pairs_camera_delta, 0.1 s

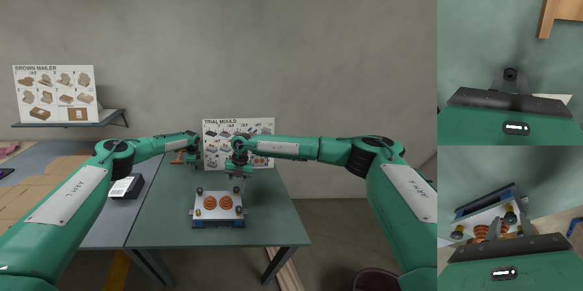R 77 188 635, -7 96 28, 98 12 -18, 42. L -146 130 876, -2 81 59, 8 -59 80, 28. Base. Camera 638, 0 -81 -59

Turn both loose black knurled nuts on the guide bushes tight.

R: position x=+0 y=+1 z=-1 rotation rx=+8.2 ry=+1.2 rz=-1.7 | L: position x=+0 y=+0 z=+0 rotation rx=+0.1 ry=+0.0 rz=+0.0 grip=-28 | base forward=+0 left=+0 turn_left=+0.0
